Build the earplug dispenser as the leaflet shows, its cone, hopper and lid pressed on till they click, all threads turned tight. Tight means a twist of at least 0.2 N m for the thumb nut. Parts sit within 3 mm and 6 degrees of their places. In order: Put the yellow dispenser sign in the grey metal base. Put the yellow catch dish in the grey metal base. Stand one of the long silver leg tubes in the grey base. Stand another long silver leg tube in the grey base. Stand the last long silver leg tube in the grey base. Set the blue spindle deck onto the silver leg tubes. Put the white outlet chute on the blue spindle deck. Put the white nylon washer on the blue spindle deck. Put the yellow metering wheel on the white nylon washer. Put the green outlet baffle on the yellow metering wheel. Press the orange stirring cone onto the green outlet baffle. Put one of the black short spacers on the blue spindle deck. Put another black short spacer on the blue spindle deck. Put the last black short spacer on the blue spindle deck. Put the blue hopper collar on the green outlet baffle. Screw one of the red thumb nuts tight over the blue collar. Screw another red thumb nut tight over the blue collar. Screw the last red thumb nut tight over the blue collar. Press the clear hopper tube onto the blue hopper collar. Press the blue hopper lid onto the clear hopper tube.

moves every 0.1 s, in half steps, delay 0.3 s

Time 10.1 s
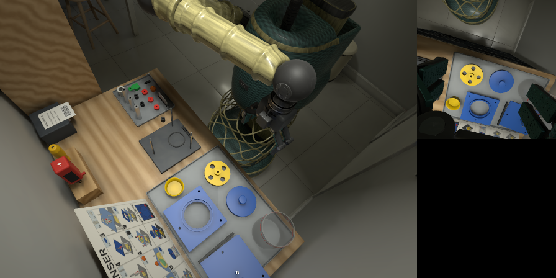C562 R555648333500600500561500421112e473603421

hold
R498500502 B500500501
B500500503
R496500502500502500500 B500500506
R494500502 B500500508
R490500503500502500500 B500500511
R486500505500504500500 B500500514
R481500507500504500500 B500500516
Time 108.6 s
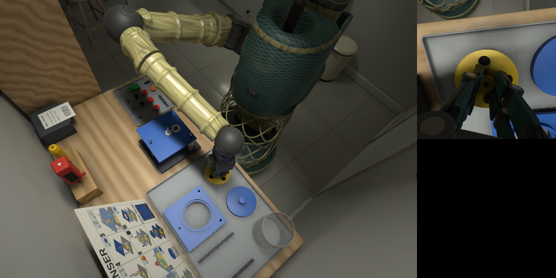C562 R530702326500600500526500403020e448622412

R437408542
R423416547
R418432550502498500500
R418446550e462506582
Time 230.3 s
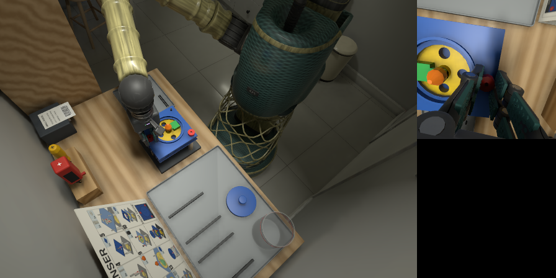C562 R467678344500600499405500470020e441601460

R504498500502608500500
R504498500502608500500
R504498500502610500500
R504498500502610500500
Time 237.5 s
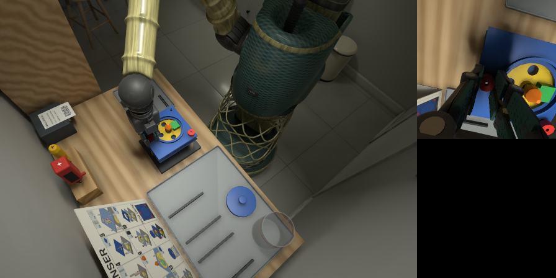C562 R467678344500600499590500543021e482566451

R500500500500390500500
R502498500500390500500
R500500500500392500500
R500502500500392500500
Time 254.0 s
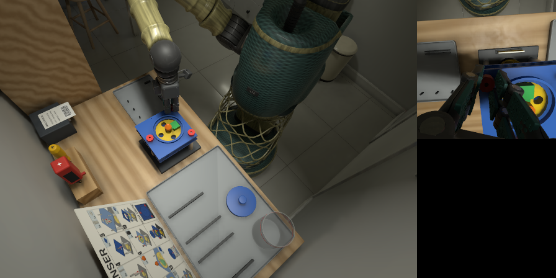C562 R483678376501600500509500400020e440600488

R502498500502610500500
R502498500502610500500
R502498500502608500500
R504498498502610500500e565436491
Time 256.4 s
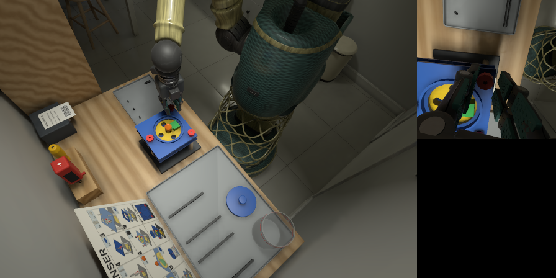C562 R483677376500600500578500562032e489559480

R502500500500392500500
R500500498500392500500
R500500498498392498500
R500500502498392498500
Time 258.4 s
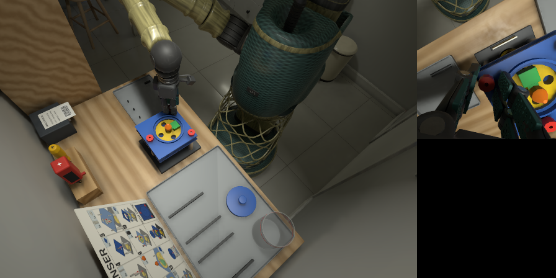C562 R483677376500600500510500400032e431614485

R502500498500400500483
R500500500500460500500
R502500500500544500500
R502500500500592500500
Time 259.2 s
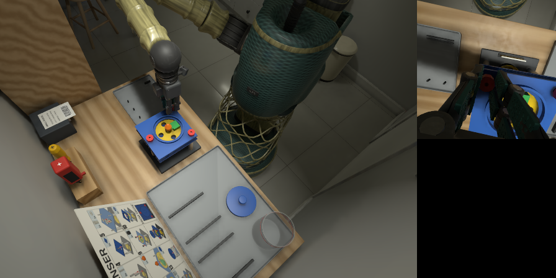C562 R483678376501600500535500406021e430616485

R502498500500604500500e518472505
R502498500502604500500
R502498500502606500500
R502498500502610502500
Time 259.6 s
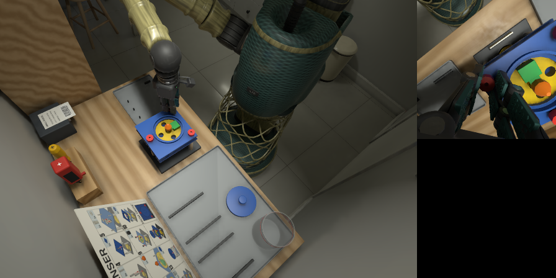C562 R483678376501600500457500410021e434609486

R502498500502610502500
R502498500502608500504
R502498500502610500500
R502498500502610500500
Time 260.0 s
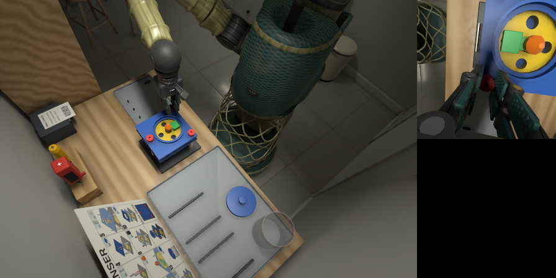C562 R483678376500600500405500470021e440600487

R502498500502608502500
R502498500502610502500
R504498500502610500500
R504498500502608500500
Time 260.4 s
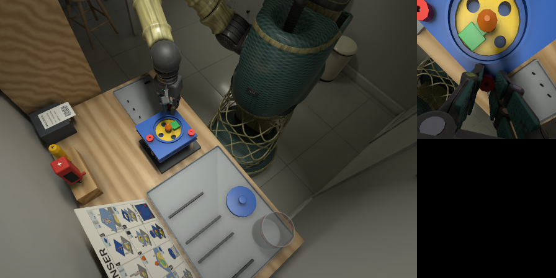C562 R483678376501600500414501550021e449590488

R504498500502608502500
R504498500502610502500e569440489
R504498500502610502500
R504498500502608500500
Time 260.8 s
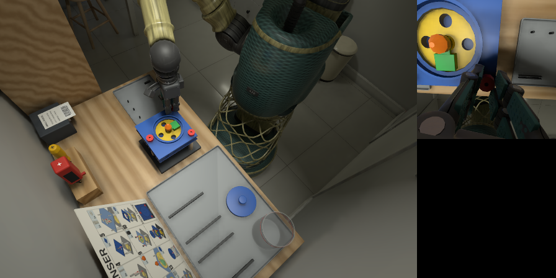C562 R483678376501600500479500598021e461577487

R504498498504608500500
R504498498504610500500
R504498498504610500500
R504498500502592502500
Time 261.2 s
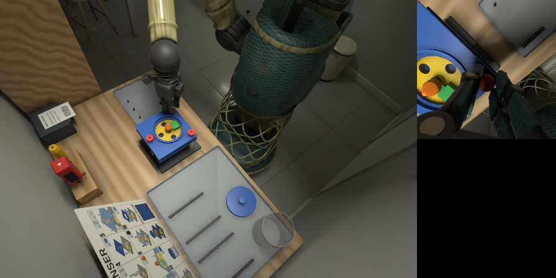C562 R483678376501600500558500581021e478564483

R504498500502548502500
R504498500502514500500
hold
hold
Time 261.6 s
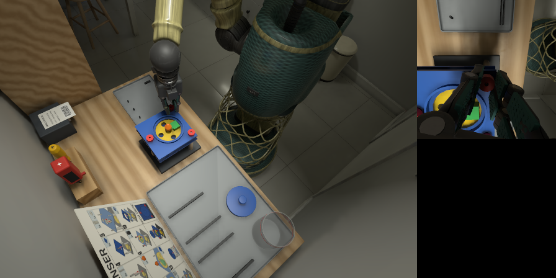C562 R483678376500600500595500531021e496556477

R504498500500452500510
R504498500500406498500
R504498500500390498500
R500500498498388498500
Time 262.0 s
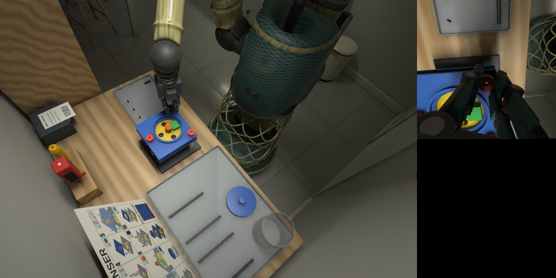C562 R483678376500600500591500542021e493557478

R500500498498390498500
R500500500500392498500
R500500500500390500500
R500500498498390500500
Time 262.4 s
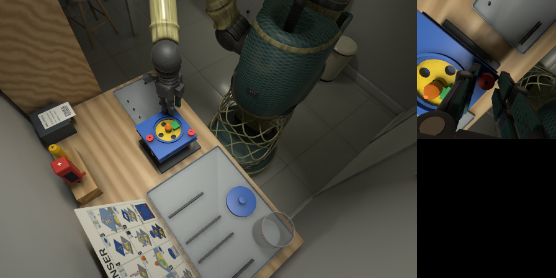C562 R483677376500600500529500596031e471569485

R500502500498392498500
R500502500500392498500
R502500498500392500500
R502500498500390500500
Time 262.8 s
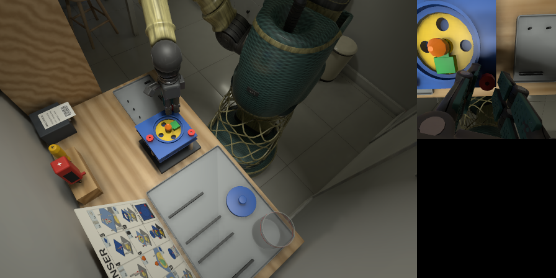C562 R483677376501600500448500586031e454583488

R502500500500390498500
R500500500498392498500
R500500500498392500500
R502500500500390500500
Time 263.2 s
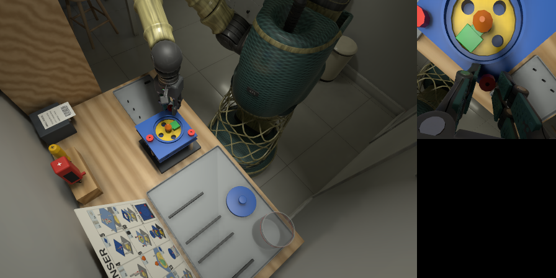C562 R483677376500600501402500519031e444595487

R500500500500390500500
R500500500500392498500
R500500500500394498500
R502500498500396500500
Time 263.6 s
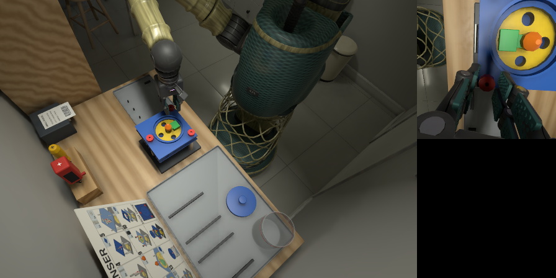C562 R483677376500600500420500440031e437605487

R502500498500396500500
R500500500500396500500
R500500502500396500500
R502502500500396498500
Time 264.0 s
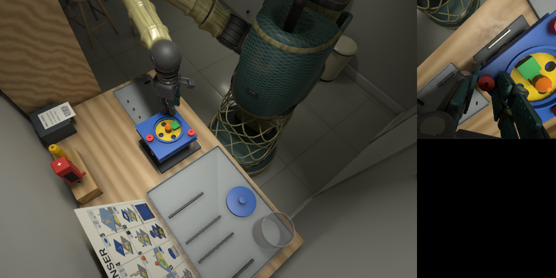C562 R483677376500600500488500401031e432612485

R502500498500396498500e481538491
R500500498498396500500
R500500500500396500500
R502500500500396500500
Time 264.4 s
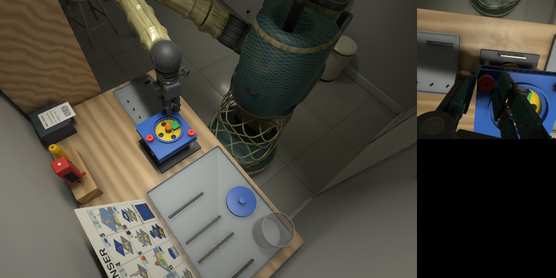C562 R483677376501600500562500422031e428620484

R502500500500444500484
R500500500500528500500
R500500500500584500500
R502498500500602500500
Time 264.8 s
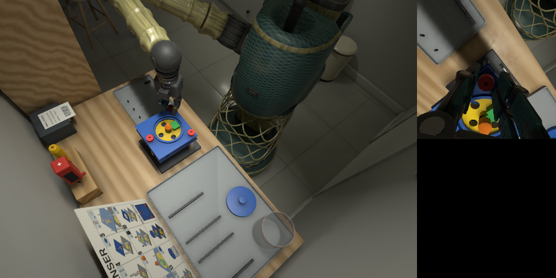C562 R483678376500600500597500475031e426625482

R502498500502606500500
R502498500502604500493
R502498500502604502504e514474505
R502498500502604502500
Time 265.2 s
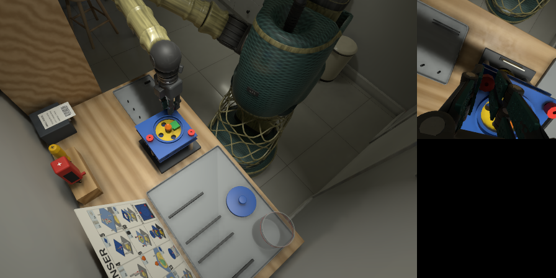C562 R483678376501600500557500418020e429619484

R502498500502604500500
R502498500502604500500
R502498500502604500500
R502498500502604502500
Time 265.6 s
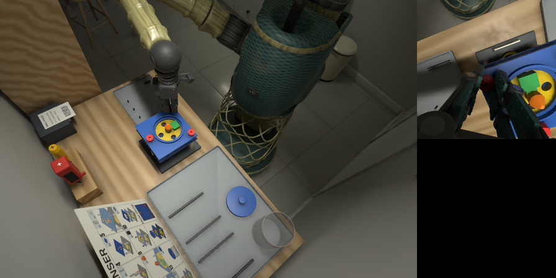C562 R483678376501600500482500402020e432613486

R502498500502604502500
R502498500502606500500
R502498500502608500500
R502498500502610500500
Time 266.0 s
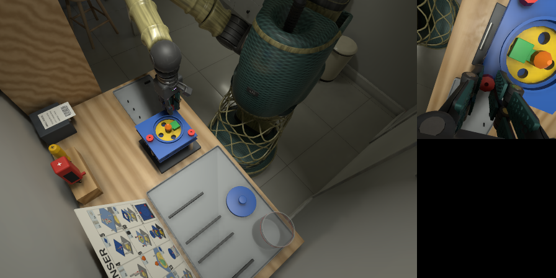C562 R483678376500600500417500444020e437604487

R502498500502610500500e532456500
R502498500502608500500
R504498500502608500500
R504498498502610502500
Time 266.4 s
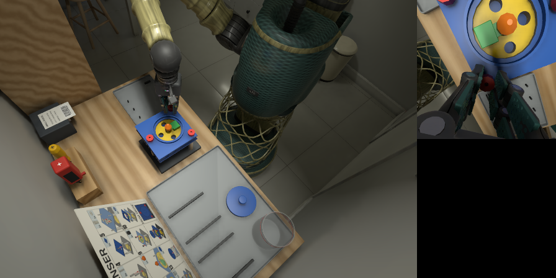C562 R483678376501600500403501524020e444595488

R504498500502610502500
R504498498502608500500
R504498500502608500500
R504498498502610500500
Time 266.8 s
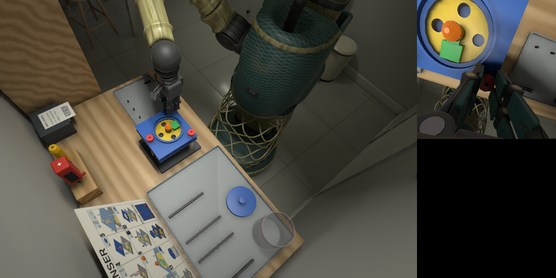C562 R483678376501600500452501588020e454583488

R504498498504610500500
R504498498504610502500
R504498498502598502511
R504498498502524500500
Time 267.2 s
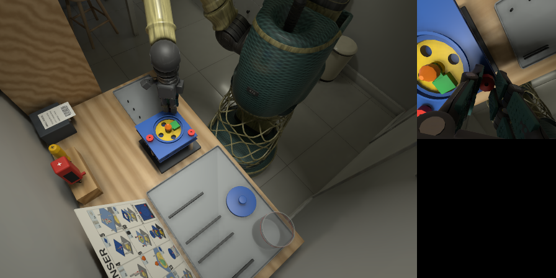C562 R483678376501600500533500594020e470570485

R502498500500440500500
R494502502500400500500
R498500502500390500500
R504498498500390500500
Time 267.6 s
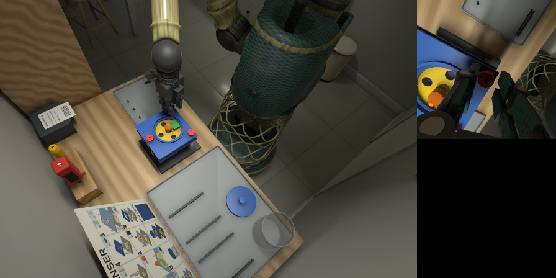C562 R484677376501600500550500587032e475567484

R502500498498390500500
R498502500498392498500
R500502500500392498500
R502500498500392500500
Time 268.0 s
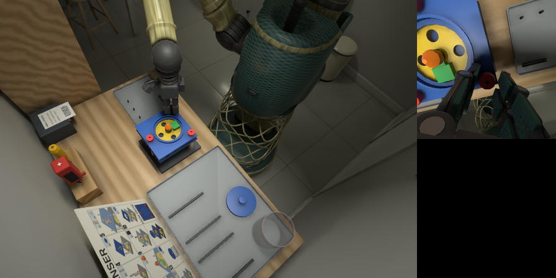C562 R483677376500600500469500595032e458580487

R502500498500390500500
R500500500498390498500
R500500500498392498500
R500500500500392500500
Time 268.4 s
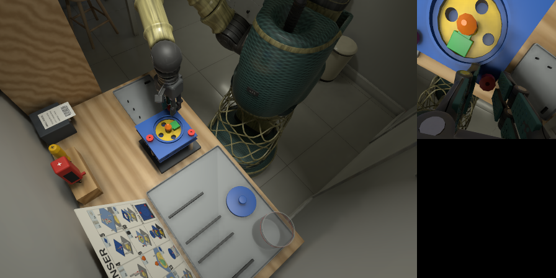C562 R483677376500600500409500541032e446592487

R502500500500392500500
R502500500500392500500
R500500500500394500500
R500500500500396498500
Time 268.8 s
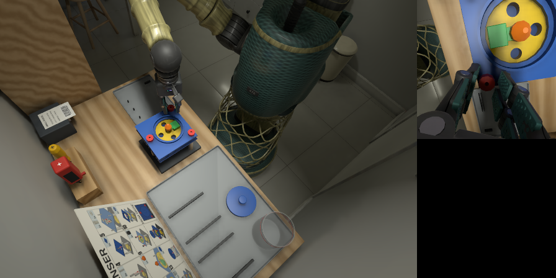C562 R483677376500600500408500461032e438603487

R502500498500396498500
R500500500500396500500e476540492
R500500500498396500500
R500502500500396498500
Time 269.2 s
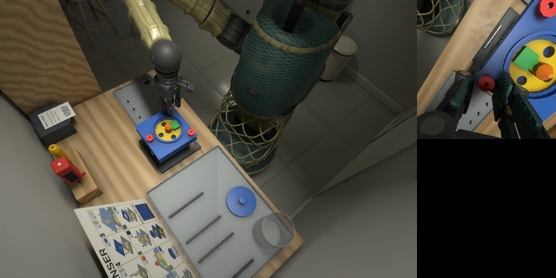C562 R483677376501600500465501406032e433611485

R502500500500396500500
R502500498500396500500
R502500500500396500500
R500500500500396500500
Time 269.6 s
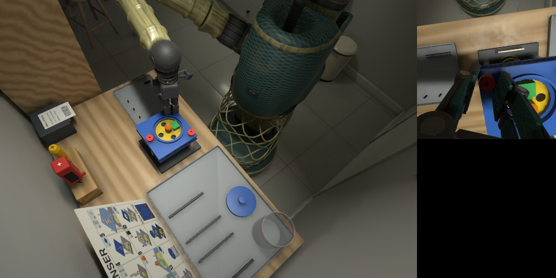C562 R483677376500600500542500409032e429618484

R500500500500396498500
R500500498500414498500
R500500498500454500500
R502500500
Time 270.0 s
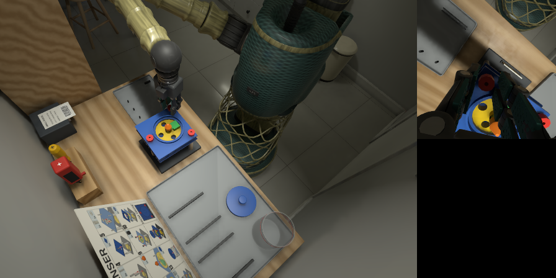C562 R483677376501600500594499467032e426624483

hold
hold
R500500500500544500483e502496502
R500500500500588500500
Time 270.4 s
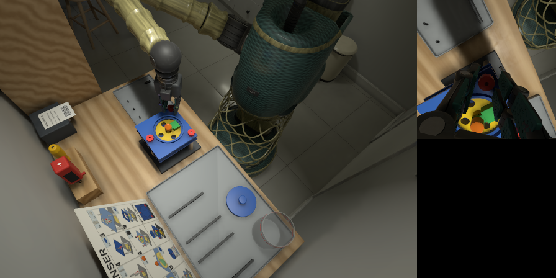C562 R483678376501600500599500486032e425625482

R502498500500602502500
R502498500500604502500
R502498500502604500500
R502498500502604500491
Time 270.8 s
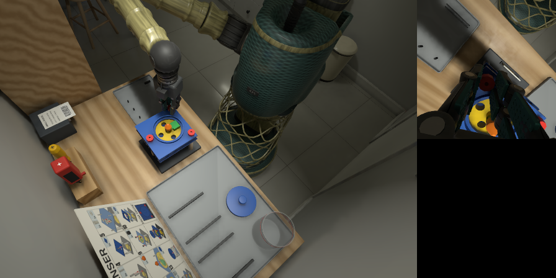C562 R483678376501600500579500439022e427622483

R502498500502604500500
R502498500502604500500
R502498500502604502500e516472503
R502498500502604502500
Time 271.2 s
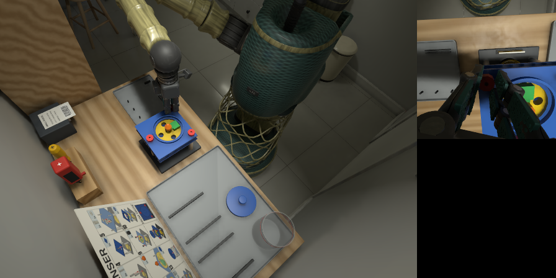C562 R483678376501600500512500401022e430615485

R502498500502604500500
R502498500502604500500
R502498498502606500500
R502498498502608500500
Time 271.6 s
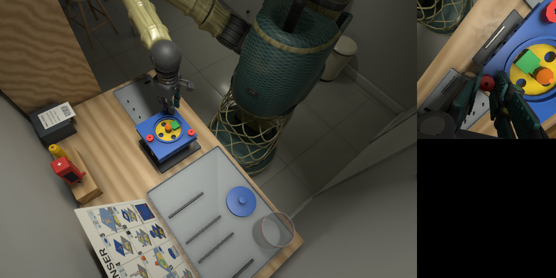C562 R483678376501600500437500422022e434609486

R502498498502608500500
R502498500502610500500
R502498500502610500500
R502498498502608500500
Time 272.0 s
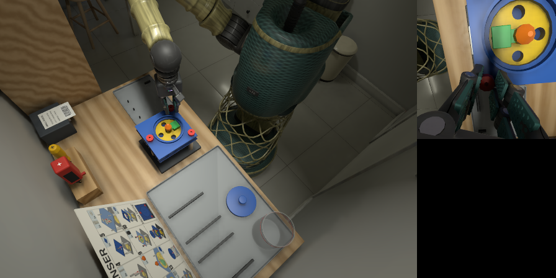C562 R483678376500600500400500492022e440600487

R502498498502608500500
R504498498502610500500
R504498498502610500500
R504498498502610500500
